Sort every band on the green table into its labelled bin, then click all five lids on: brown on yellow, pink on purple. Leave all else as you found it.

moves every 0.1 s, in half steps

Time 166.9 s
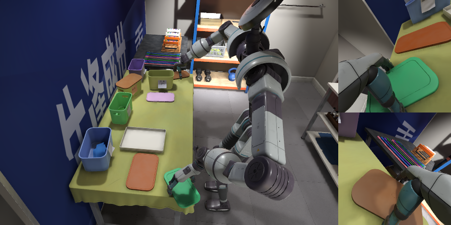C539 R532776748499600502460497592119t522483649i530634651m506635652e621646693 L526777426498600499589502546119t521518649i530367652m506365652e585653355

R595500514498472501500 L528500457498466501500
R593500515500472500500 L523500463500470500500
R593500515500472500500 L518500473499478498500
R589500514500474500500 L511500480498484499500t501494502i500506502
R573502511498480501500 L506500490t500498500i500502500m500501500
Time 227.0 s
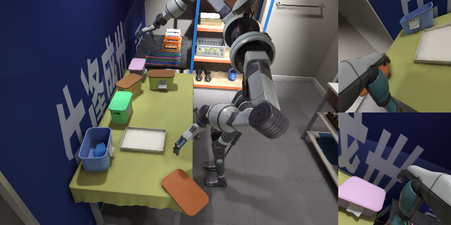C539 R452697759485599501403485517119t522473644i530643645m506643647e572578731 L536756483498600499577502564119t521540633i530344634m506343635e603642414

R548484533496508509500
R549488528496508509500
R550492524494508510500
R548498516494506510500
R546500509494506510500
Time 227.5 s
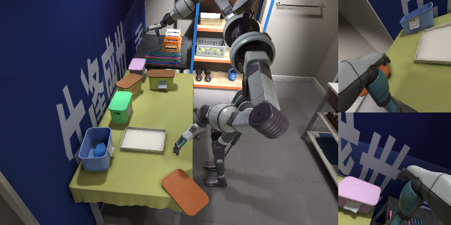C539 R465694766476597499406477524119t522473644i530643645m506643647e592581742 L536756483498600499577502564119t521540633i530344634m506343635e603642414

R543502499494506510500e578534537
R541506491492506508500e582542536
R537510484490504509500e580552535
R535518476490504509500
R530516471492504508500
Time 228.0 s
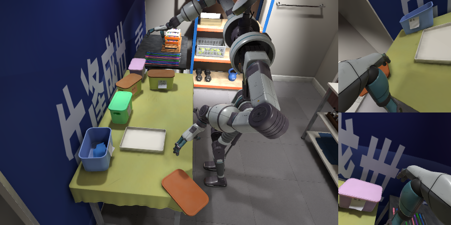C539 R474696763468595494409471530119t522473644i530643645m506643647e612593751 L536756483498600499577502564119t521540633i530344634m506343635e603642414

R529524469493504506500e564568524
R529532468493506504500e560574521
R527538462494506502500e550580518
R523540455494506500500e545580513
R518546443493504498500e537586513
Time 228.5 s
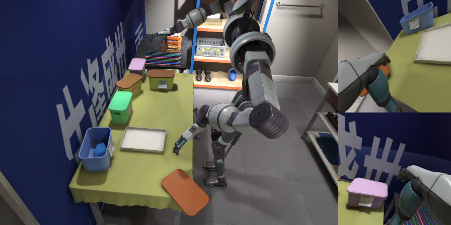C539 R481704753465593490412471536119t522473644i530643645m506643647e627612756 L536756483498600499577502564119t521540633i530344634m506343635e603642414

R511542433493502496500e525586510
R506540422493500496500e518588504
R501538411493498496500e510590499
R498532405495494495500e501586496
R498536399494492493500e492584494
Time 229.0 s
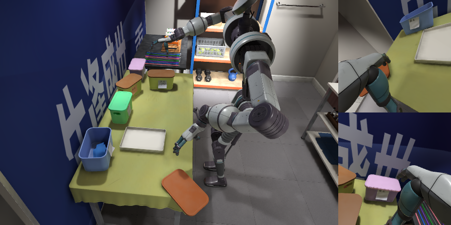C539 R483714733469594484410476537119t522473644i530643645m506643647e631635757 L536756483498600499577502564119t521540633i530344634m506343635e603642414

R495532394494492493500e485582491
R499536386495490491500e476584488
R499534388499488488500e470576487
R498524385499484488500e463570485
R498518383499482490500e458566482
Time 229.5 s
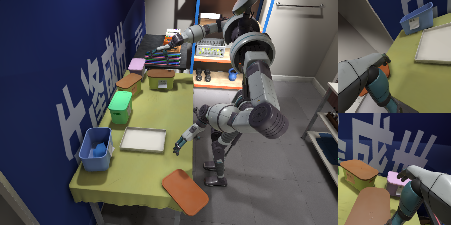C539 R483722705478595479405485529119t522473644i530643645m506643647e624655754 L536756483498600499577502564119t521540633i530344634m506343635e603642414

R501512380499482490500e456562481
R501504380502482491500e449556478
R501500380504478491500e446552477
R502494384504478493500e444546476
R506492389504478493500e442540476
